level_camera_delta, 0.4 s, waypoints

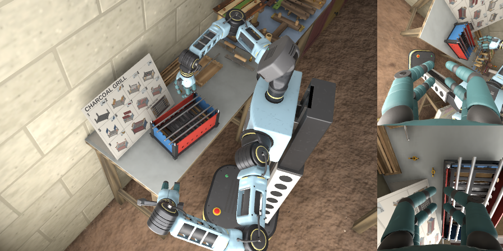R 14 1198 1006, -7 100 5, 70 9 -71, 13, tips 19 -14 131, 19 15 131, -19 14 131, -19 -14 131. L -28 1057 437, 7 77 64, 9 -64 76, 20, tips 19 18 131, 19 -18 131, -19 -18 131, -19 18 131. Base. Camera 2157, 2 83 56, 100 -3 0

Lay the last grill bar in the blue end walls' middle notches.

R543541661498493496500t500500500i500500500m500500500r500500500 L500500500500500500501i500500500m500500500r500500500 B500500500
